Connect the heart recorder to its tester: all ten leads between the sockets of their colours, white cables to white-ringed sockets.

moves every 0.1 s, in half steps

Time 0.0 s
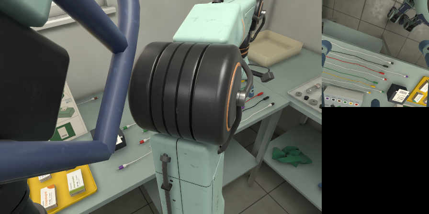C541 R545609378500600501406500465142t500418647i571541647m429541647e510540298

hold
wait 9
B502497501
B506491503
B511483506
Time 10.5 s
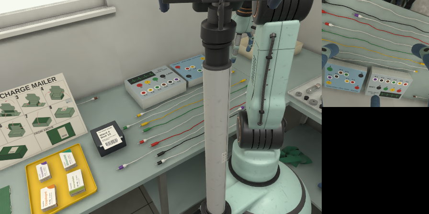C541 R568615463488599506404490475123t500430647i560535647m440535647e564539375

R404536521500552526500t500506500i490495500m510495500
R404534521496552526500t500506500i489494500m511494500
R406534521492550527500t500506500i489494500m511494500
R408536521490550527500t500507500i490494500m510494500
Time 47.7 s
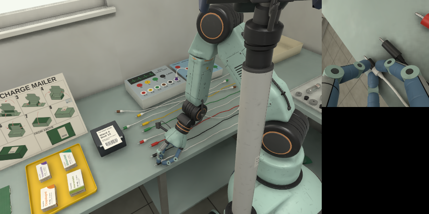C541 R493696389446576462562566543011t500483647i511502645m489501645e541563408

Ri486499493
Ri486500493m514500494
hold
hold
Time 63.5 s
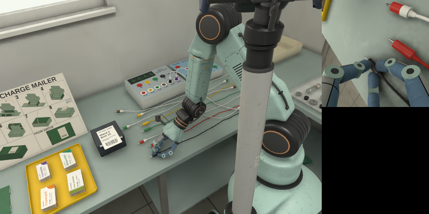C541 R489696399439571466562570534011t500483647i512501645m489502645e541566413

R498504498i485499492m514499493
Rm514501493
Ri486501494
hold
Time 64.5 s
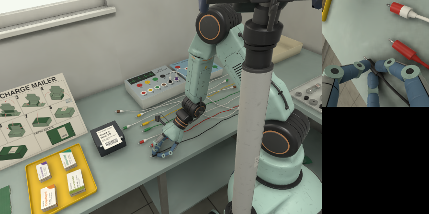C541 R489696399439571466562570534011t500483647i511502644m488502644e542565412

R502478500
R500472500
R498470500
R500482500
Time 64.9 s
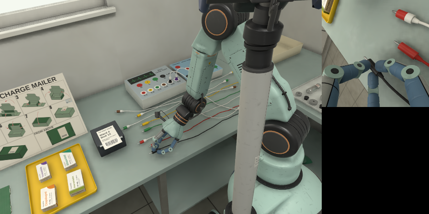C541 R489690399438571466562570534011t500483647i511502644m488502644e546560409

hold
hold
R500500500
R500496504500498502500
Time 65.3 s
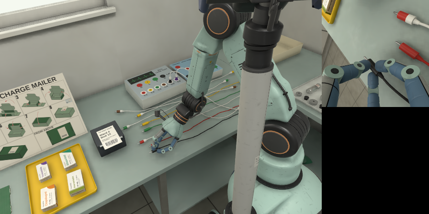C541 R489689399439571466562570534011t500483647i511502644m488502644e546560408

R500478526498488504500
R500458554496478504500
R502442578496468502500
R503432590498462498500
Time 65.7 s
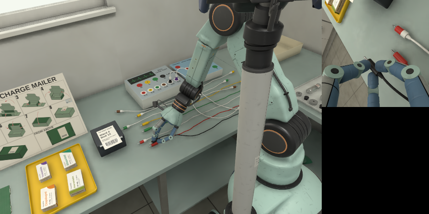C541 R489682407441569458556573540011t500483647i511502644m488502644e551559411

R504430600501458490500
R506434606507458483500
R505442610512460477500
R503450614518462473500
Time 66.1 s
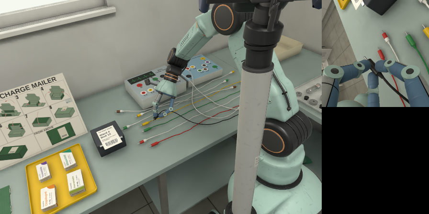C541 R490666431466576445546565560011t500483647i511502644m488502644e552561415

R501460616526466468500
R499470618531472463500
R499482616537478463500
R499492612543482465500
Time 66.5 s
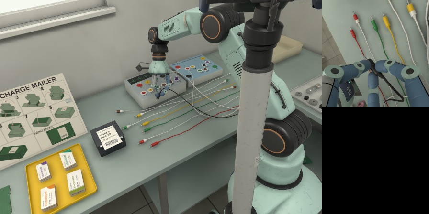C541 R491659458498591459545537581011t500483647i511502644m488502644e545570421

R498496608548488466500
R498498606551492466500
R498502600554496470500
R497504594554500474500
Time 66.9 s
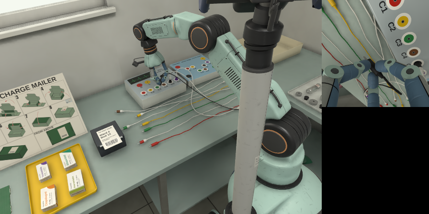C541 R492658482523597495544494590011t500483647i511502644m488502644e537579424

R499504590554502478500
R499508588554504478500
R499512586557504482500
R499518586557504486500
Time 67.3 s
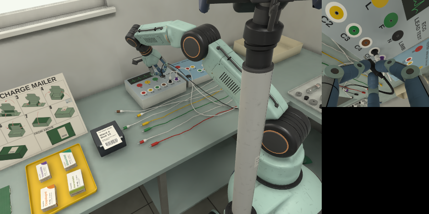C541 R493659503538587532544453576011t500483647i511502644m488502644e531586425

R498526582553506488500
R498536574545506490500
R496542548530502494500
R496538522514498497500
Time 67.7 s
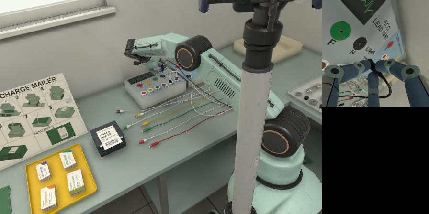C541 R493664520546570555544429555011t500483647i511502644m488502644e526598428

R496524504
R498512500502498500500
hold
R500502498
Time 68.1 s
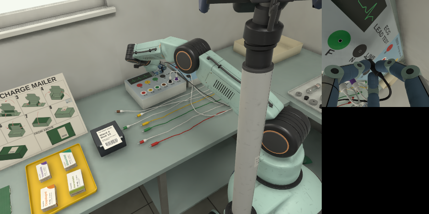C541 R493667521545569557543427553011t500483647i511502644m488502644e526599428

hold
hold
hold
R498510502498500500500
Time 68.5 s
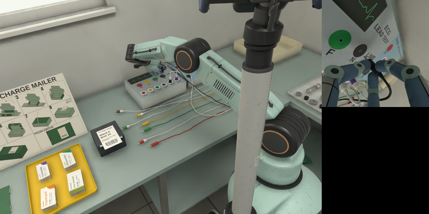C541 R493667520545569557543427554011t500483647i511502644m488502644e526599428

R498518502
R498518502
R498512500
R500510500
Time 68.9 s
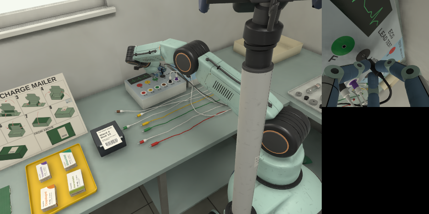C541 R493670521545569556543428554011t500483647i511502644m488502644e525602429

R500508500
R500506500
hold
hold
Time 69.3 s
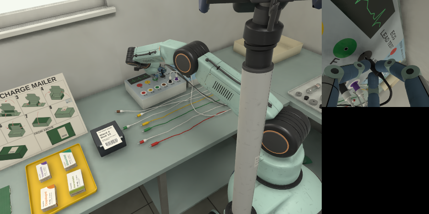C541 R493671521545569556543428554011t500483647i511502645m488502645e525602429

hold
R500504500
R500510500
R498512498
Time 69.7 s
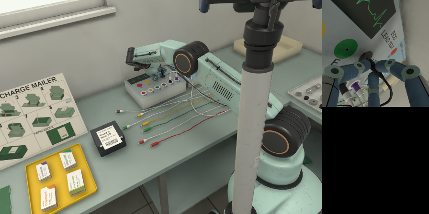C541 R493672521545569556543428554011t500483647i511503645m488503645e525602429

R498512498
R500508500
hold
hold
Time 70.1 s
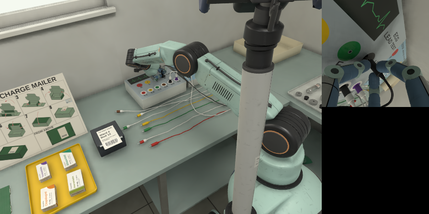C541 R492673520545569557543428554011t500483647i511504645m488504645e525603429

R500504500i490498495m511498495
R500500500496500502500i496499499m504499499
R502496502487500513500t500499500i501500500m499500500
R504492504476500524500t500497500i502501500m497501500
R506488506470498528500
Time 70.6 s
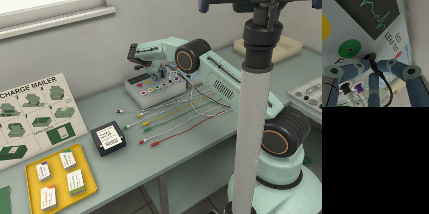C541 R492673520539578550549437561015t500482647i513505645m487505645e528600430

R506484506468498531500
R506486506468500533500m500501500
R506486506468500533500
R506488506468498531500i502503501m499502501
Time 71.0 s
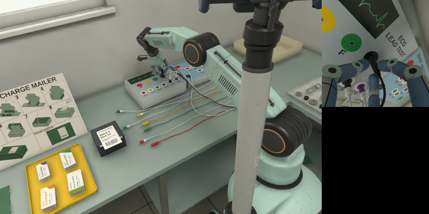C541 R493670521519594530559465573017t500480647i513505645m486506645e535597435

R504488506472498528500i503504501m498503501
R502494504481498518500t500501500m498503501
R502498500492500507500m498503501
hold
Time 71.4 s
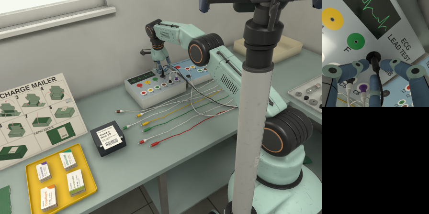C541 R493668521505599516562484577021t500480647i516509646m484508646e539600439

hold
Ri501501500
Rt500505500i496498500m504498500
R502498502
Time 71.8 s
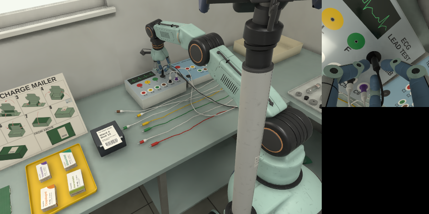C541 R493668521505599516562484577019t500483647i515509646m485508647e539600439

R502498504t500505500m504498500
R502498504t500505500i496498500m504498500
Rt500505500i496498500m504498500
Rt500505500m504498500
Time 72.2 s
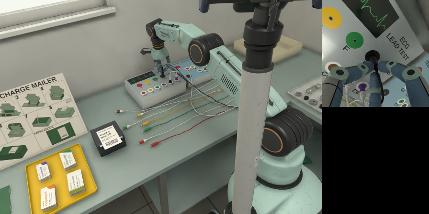C541 R494668522505599516562484577008t500489647i511506646m489506647e539600440

Rt500505500i496498500m505498500
R500506500t500505500i496498500m505498500
R500512500t500505500i496498500m505497500
R500516500t500502499i497498499m503498498
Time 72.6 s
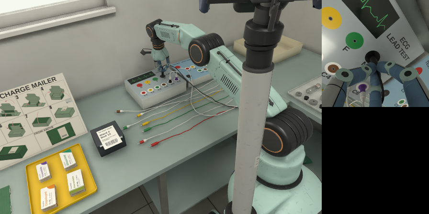C541 R494668522505598517562484577002t500494647i509506648m492505648e539600440

R500520500500500500500t500506497i492495496m508495495
R500526502t500509495i487492493m513492492
R500528502t500510495i486492492m514491492
R500528502
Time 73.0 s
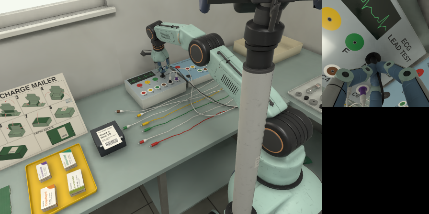C541 R494670521505598517562483577000t500496646i509504647m493505647e539600440

R502532502
hold
hold
R502524502t500507497i488494493m512492494
R502514502t500506497i490495494m510493495
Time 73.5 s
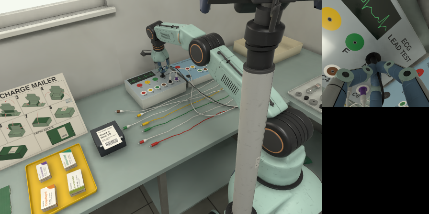C541 R494670521505598518562483577000t500496646i509504647m493505646e539600439

R502504502t500505498i491495495m509494496
R502498502t500504498i492496496m508494496
R500496502i492497496m507495496
Rt500504498
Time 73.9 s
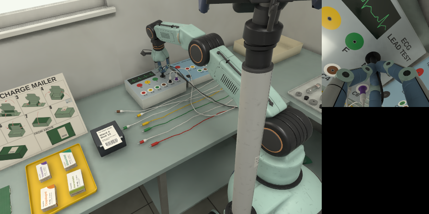C541 R494670522505598517562484577000t500495647i509503647m492504647e539600440

Ri493498497
Rm507497497
hold
hold
Rt500504498
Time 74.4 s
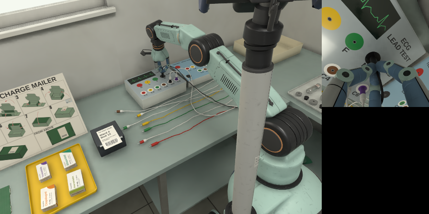C541 R494670522505598517562484577000t500494647i509504647m492504648e539600440

R500498500
hold
R500498502
hold
